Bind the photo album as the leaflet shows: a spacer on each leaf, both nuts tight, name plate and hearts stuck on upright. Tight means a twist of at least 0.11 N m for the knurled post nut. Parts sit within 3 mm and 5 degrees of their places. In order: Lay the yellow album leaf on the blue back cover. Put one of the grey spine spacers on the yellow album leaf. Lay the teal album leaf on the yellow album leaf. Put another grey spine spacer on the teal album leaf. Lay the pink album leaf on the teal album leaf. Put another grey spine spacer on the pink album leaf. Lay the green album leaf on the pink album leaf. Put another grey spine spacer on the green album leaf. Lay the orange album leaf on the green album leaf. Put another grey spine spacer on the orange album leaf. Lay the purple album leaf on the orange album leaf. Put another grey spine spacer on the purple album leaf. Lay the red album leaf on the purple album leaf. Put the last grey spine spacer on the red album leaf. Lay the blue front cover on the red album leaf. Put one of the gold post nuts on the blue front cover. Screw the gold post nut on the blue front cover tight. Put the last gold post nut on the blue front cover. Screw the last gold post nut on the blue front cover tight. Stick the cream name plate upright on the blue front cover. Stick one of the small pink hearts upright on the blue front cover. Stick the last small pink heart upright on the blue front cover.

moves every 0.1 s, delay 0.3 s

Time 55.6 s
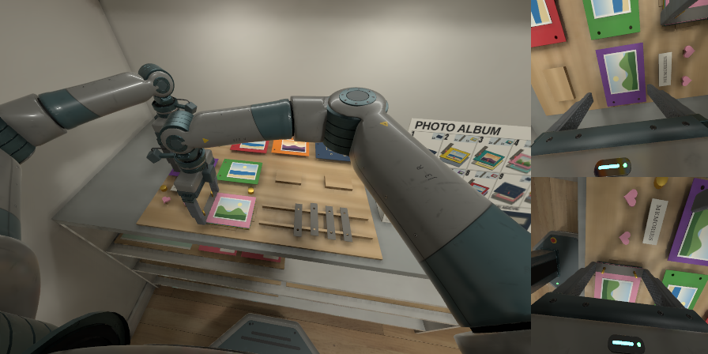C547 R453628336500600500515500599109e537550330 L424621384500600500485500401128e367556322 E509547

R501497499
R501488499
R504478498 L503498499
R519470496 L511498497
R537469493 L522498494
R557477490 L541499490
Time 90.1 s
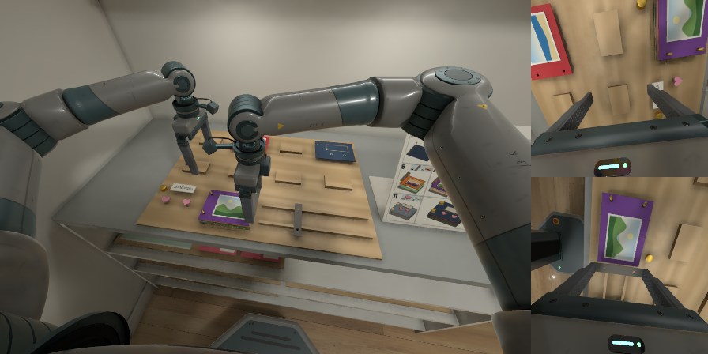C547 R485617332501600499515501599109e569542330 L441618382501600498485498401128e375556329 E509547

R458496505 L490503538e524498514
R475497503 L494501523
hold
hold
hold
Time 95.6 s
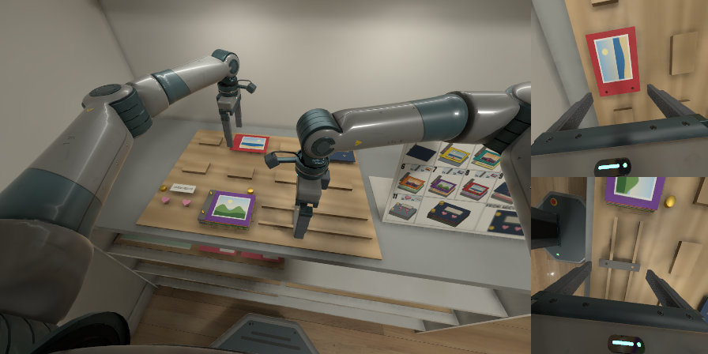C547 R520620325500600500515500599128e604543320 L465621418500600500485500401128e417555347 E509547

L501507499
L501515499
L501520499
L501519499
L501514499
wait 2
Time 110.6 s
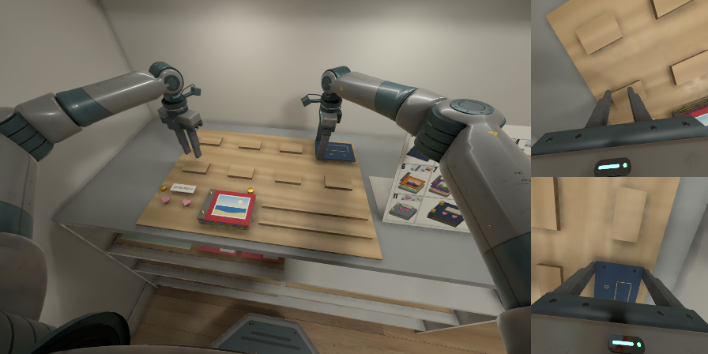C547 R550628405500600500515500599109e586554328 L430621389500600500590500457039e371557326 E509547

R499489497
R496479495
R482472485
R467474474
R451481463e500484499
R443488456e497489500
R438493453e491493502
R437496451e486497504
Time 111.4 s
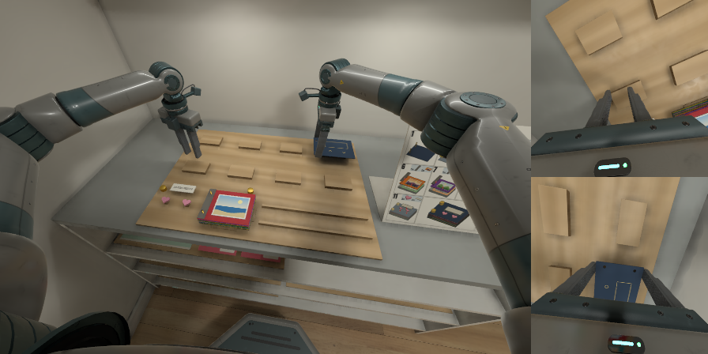C547 R547623403500600500515500599109e588550327 L430621389500600500590500457039e371557326 E509547

R436497451e482496504
R436497451
R436497451
R436497451
R436497451500500501500
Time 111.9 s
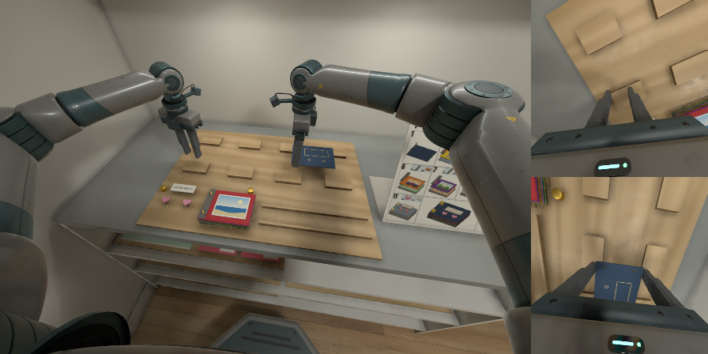C547 R521619384501600500515500599109e585546328 L430621389500600500590500457039e371557326 E509547

R437497451
R437497451
R436497451
R436496451
R436496451
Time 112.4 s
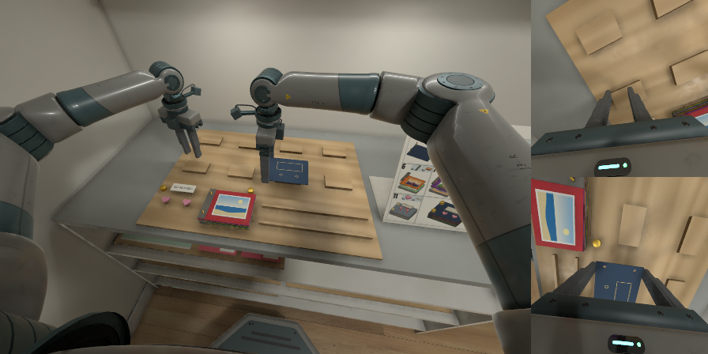C547 R496618365501600500515500599109e573544330 L430620389500600500590500457039e372557326 E509547

R439496453
R444496456
R454496464
R466497473
R480498484
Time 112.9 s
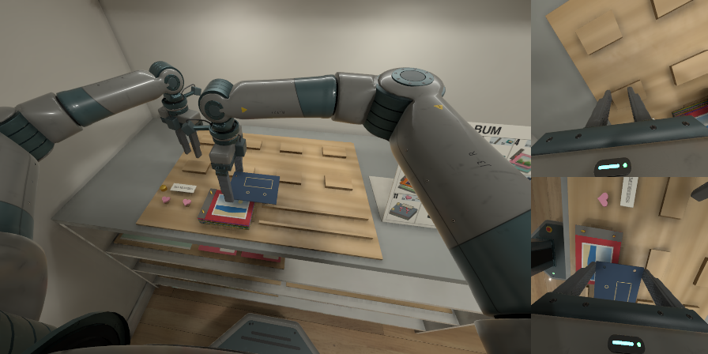C547 R470617346501600500515500599109e554542331 L430620389500600500590500457039e372557326 E509547

hold
R497498496
hold
hold
hold
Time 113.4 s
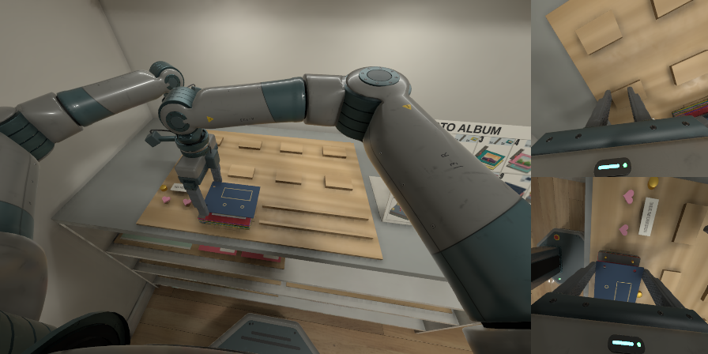C547 R457616336500600500515500599109e542542330 L430620389500600500590500457039e372557326 E509547

R496503499
R491507499
R491509499500501499500
R494510499
R498510499
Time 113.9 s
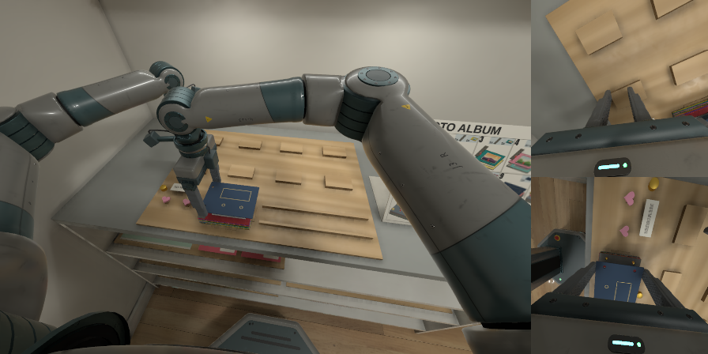C547 R456616336500600500515500599109e541542330 L430620389500600500590500457039e372557326 E509547

R500511499
R500511499
R500510499
R500507499
R501503499
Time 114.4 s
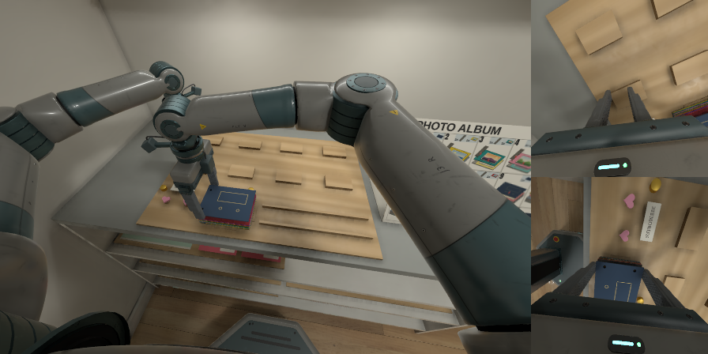C547 R454620336501600500516500599109e538544330 L430620389500600500590500457039e372557326 E509547

hold
hold
R501499499501500500519
hold
hold
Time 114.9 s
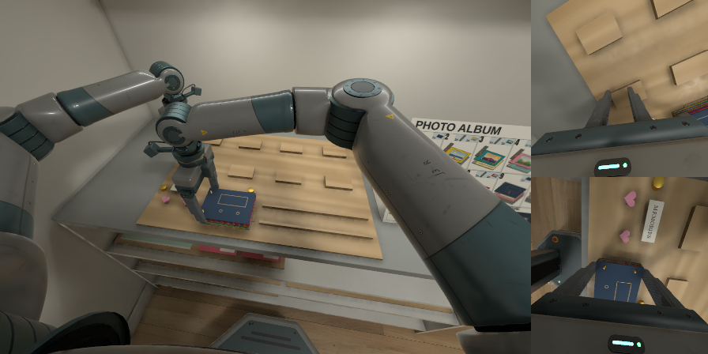C547 R453623336501600500516500599109e538546330 L430620389500600500590500457039e372557326 E509547

hold
R501497498
R504489498
R510479497 L502498498
R528473495500501501500 L508497494
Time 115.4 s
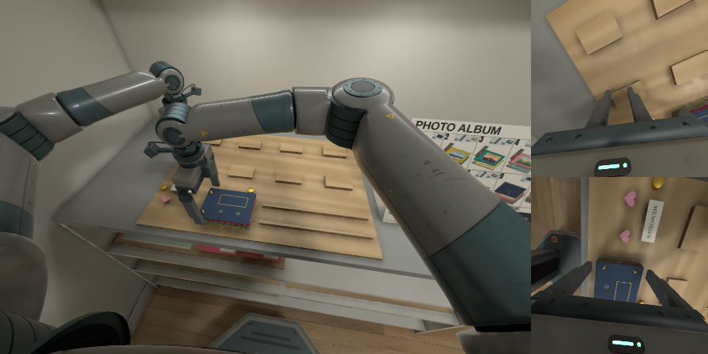C547 R453623336501600501516499599128e537546330 L430620389500600500590500457039e372557326 E509547

R548471491500502501500 L516496488
R566472489499503501500 L530495479e509498507
R577474487499503500500 L542494471e513497510
R581475485499503500500 L552493464e516496512
R583477484499504499500 L558492460
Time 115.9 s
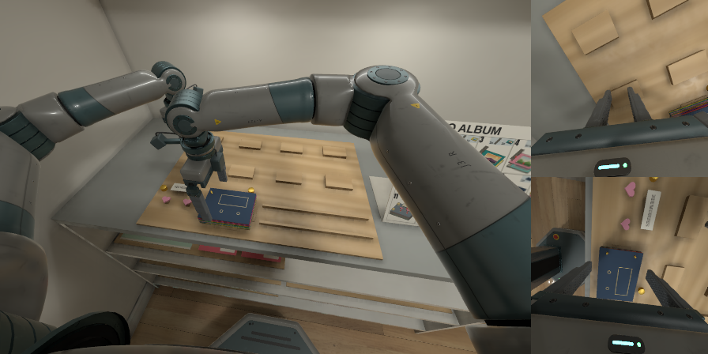C547 R463615334500600501517499599128e546541330 L433620387500600500590500457039e373557326 E509547

R584477484499504499500 L561492458
R584477484499504499500 L562494456
R584476485e583486473 L563496456
R584477485499503500500 L562498456
R582477485499503500500 L560500458
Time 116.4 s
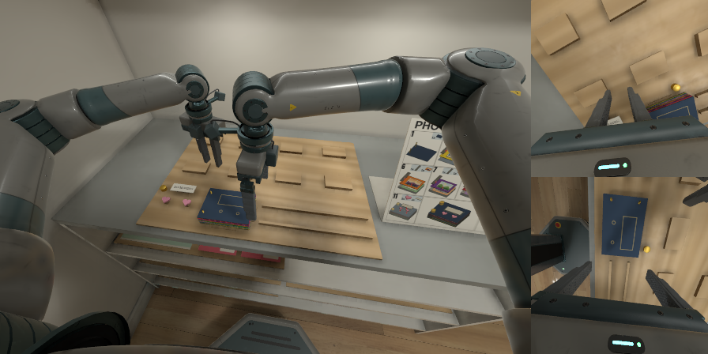C547 R495606329500600501522499598128e576535328 L454618373500600501590501457039e378556331 E509547

R577479485499504499500 L555503461
R564482488 L544507469
R548487490499503499500 L532509477
R529492494 L518508486
hold
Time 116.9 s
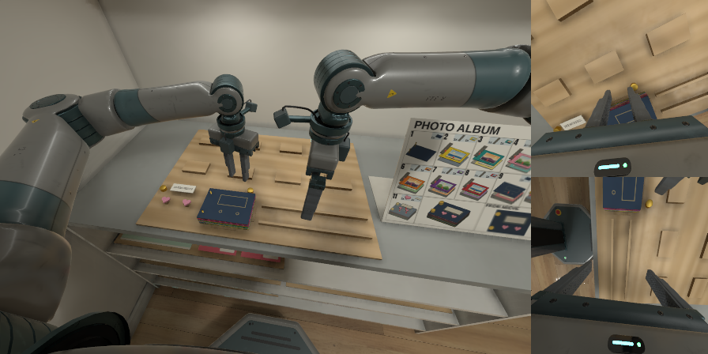C547 R526597324499600501526500597128e608530316 L477618357500600501590501457039e392557340 E509547

R505497498500501499500
R501498499
hold
hold
hold
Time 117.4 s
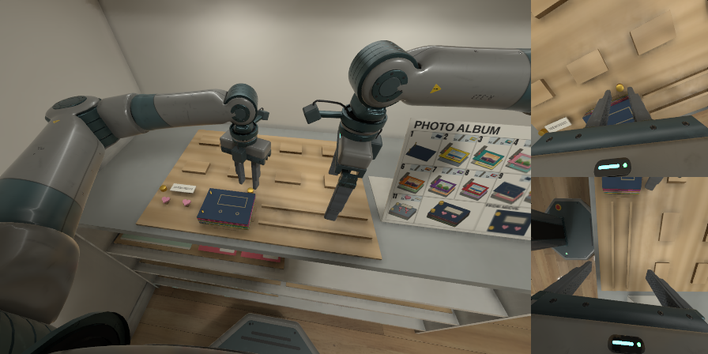C547 R536595323500600500528500596128e620530308 L483620353500600500590500457039e399559342 E509547

L500499499
hold
R499500499
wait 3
L500505499
L500511500e501504500
L501518500
L501521500
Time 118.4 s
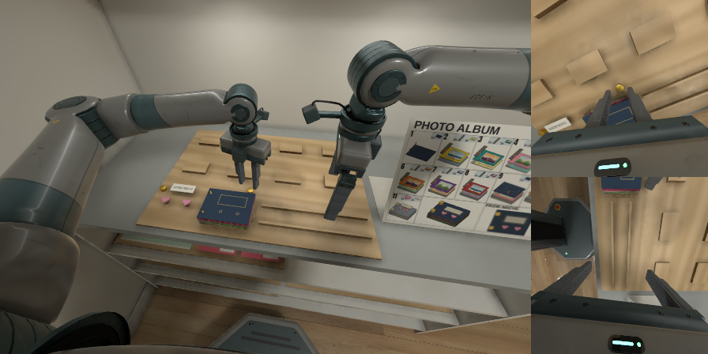C547 R536595323500600500528500596128e619530308 L483621352500600500590500457039e399559342 E509547

L501521500
L500517499
L500511500
L500506499
hold
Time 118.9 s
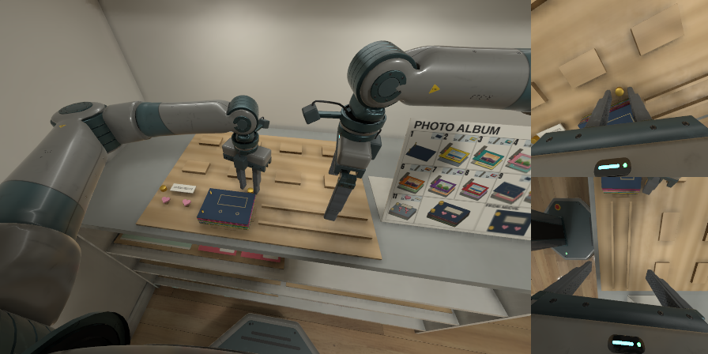C547 R536595323500600500528500596128e619530308 L484628353500600500590500457039e399562342 E509547

hold
hold
L500499499500500500475
hold
hold
hold
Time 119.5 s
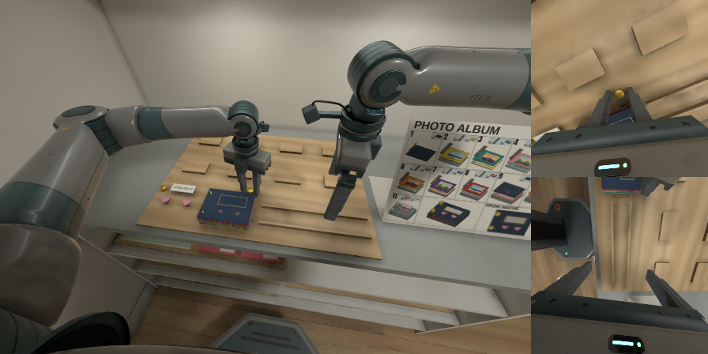C547 R536595323500600500528500596128e619530308 L484630353500600500590500457039e399564342 E509547

hold
L500499499500500500492
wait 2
L499489499
L498477499500499500500
L491465498500491500500
L480459496500481500500
L460467493500466500500
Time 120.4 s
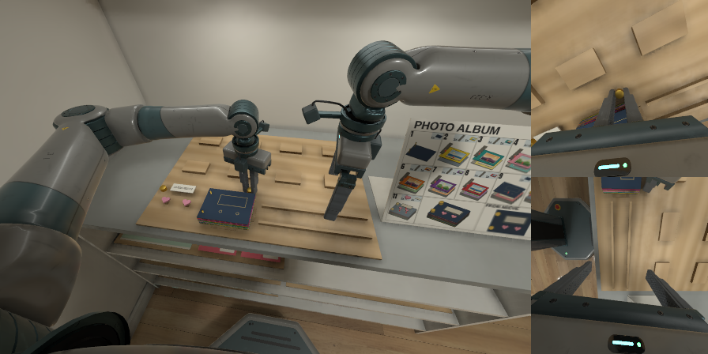C547 R536595323500600500528500596128e619530308 L484629353500600500590500457020e399564342 E509547

L442479490500453500500
L433489488499444500500e439494467
L433494488499440500500e441495464
L445497490499439500500e452495468
L459498492499441501500
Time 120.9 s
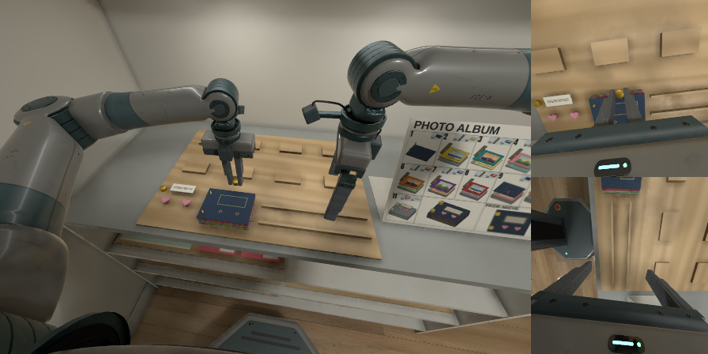C547 R536595323500600500528500596128e619530308 L470617351500600501600500495020e389557338 E509547

L475498495500457501500
hold
L496499498500490500500
hold
R500499499 L500499499500499500500
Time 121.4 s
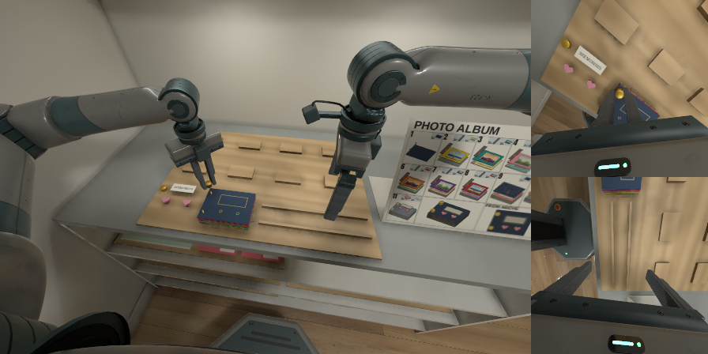C547 R536595323500600500528500596128e620530308 L452616348500600500576500565020e371556326 E509547

hold
L501499498
L504501494
L507504490
L507506490
L505506493
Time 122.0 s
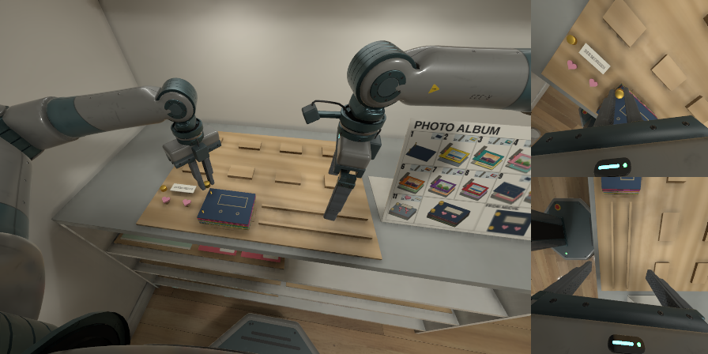C547 R536595323500600500528500596128e619530308 L451616348500600500573500569020e370556325 E509547

L503506496
L501506498
L501506499
L501506499
L501505499
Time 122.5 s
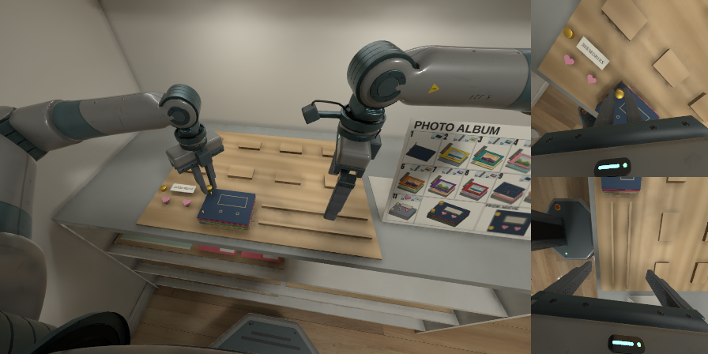C547 R536595323500600500528500596128e619530308 L453618345500600500573500568020e371557326 E509547

L500505499500504500500
L500503499500522500500
L500501499500542500500
L500500499500558500500
L500500499500565500500e499499500
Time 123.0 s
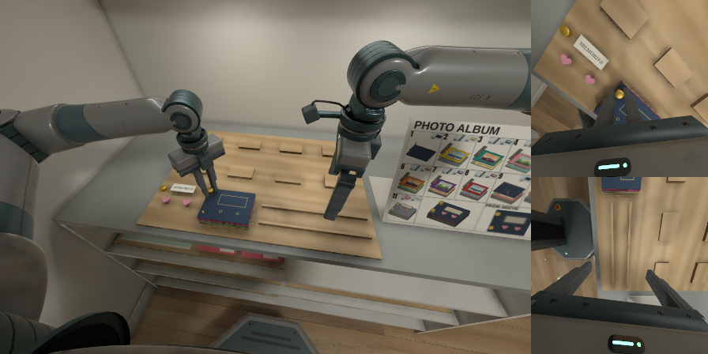C547 R536595323500600500528500596128e619530308 L453621345500600500573500568020e371558326 E509547

L500500499500568500500
L500500499500569500500
L500500499500570500500
L500500499500570500500
L500500499500570500500e499499500
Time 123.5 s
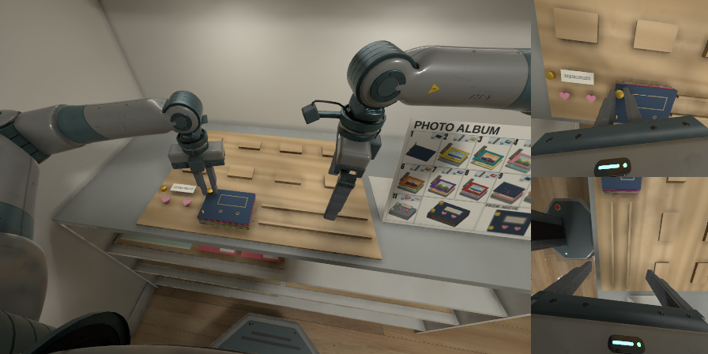C547 R536595323500600500528500596128e619530309 L453621345500600500599500511020e371558326 E509547

L500500499500570500500
L500500499500570500500
L500500499500570500500
L500500499500570500500
L500500499500570500500e502498501
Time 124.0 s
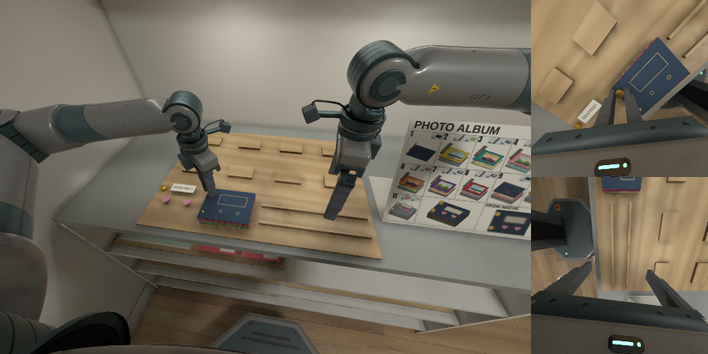C547 R536595323500600500528500596128e619530309 L453621345500600500558500419020e371558326 E509547

L500500499500570500500
L500500498500570500500
L500500498500570500500
L500499498500570500500
L500499498500570500500
